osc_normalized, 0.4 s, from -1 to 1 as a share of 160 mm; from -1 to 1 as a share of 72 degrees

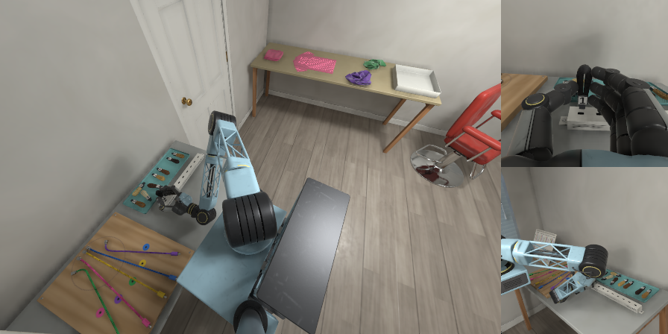R 600 12 86, 99 10 1, 10 -99 2, 20, tips 0 -24 176, 30 20 178, 0 20 178, -30 18 178. Base. Camera -25 141 969, 28 -50 -82, -87 -49 0

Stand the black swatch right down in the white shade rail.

[-0.001, 0.009, -0.023, 0.006, 0.003, 0.004, 0.93, 0.000, 0.000, 0.000, 0.000, 0.000, 0.000, 0.000, 0.000, 0.000, 0.000, 0.000, 0.000, 0.000, 0.000, 0.000]
